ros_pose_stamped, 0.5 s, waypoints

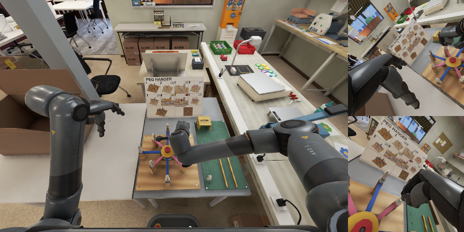R 529 -34 155, 22 -3 -98, 95 -23 22, 0, tips 17 41 122, 24 50 123, 6 59 125, -14 43 57. L 459 254 342, -1 1 -100, -94 34 1, 96, tips 17 13 122, 29 -106 123, 6 -107 125, -18 -107 121. Base. Head 0 49. Camera 128 0 756, 66 0 -75, 0 -100 0
right_pose: {position: {x: 0.5292, y: -0.0340, z: 0.1553}, orientation: {x: 0.781, y: 0.614, z: 0.077, w: 0.078}}
right_gripper: {position: 0.0000}
right_thumb: {thumb_x: 0.0169, thumb_y: 0.0405, thumb_z: 0.1222}
right_index: {index_x: 0.0238, index_y: 0.0502, index_z: 0.1227}
right_middle: {middle_x: 0.0056, middle_y: 0.0588, middle_z: 0.1247}
right_ring: {ring_x: -0.0136, ring_y: 0.0431, ring_z: 0.0565}
left_pose: {position: {x: 0.4589, y: 0.2536, z: 0.3422}, orientation: {x: 0.576, y: -0.817, z: -0.006, w: 0.003}}
left_gripper: {position: 0.0960}
left_thumb: {thumb_x: 0.0169, thumb_y: 0.0126, thumb_z: 0.1220}
left_index: {index_x: 0.0291, index_y: -0.1060, index_z: 0.1235}
left_middle: {middle_x: 0.0056, middle_y: -0.1069, middle_z: 0.1246}
left_ring: {ring_x: -0.0180, ring_y: -0.1070, ring_z: 0.1210}
base: {forward: 0.0000, left: 0.0000, turn_left: 0.000}
head: {pan: -0.001, tilt: 0.848}

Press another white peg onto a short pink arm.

right_pose: {position: {x: 0.5307, y: -0.0324, z: 0.1457}, orientation: {x: 0.782, y: 0.614, z: 0.076, w: 0.078}}
right_thumb: {thumb_x: 0.0229, thumb_y: 0.0797, thumb_z: 0.0981}
right_index: {index_x: 0.0228, index_y: 0.0332, index_z: 0.1147}
right_middle: {middle_x: 0.0056, middle_y: 0.0309, middle_z: 0.1067}
right_ring: {ring_x: -0.0135, ring_y: 0.0432, ring_z: 0.0565}
left_pose: {position: {x: 0.4595, y: 0.2534, z: 0.3422}, orientation: {x: 0.576, y: -0.817, z: -0.006, w: 0.003}}
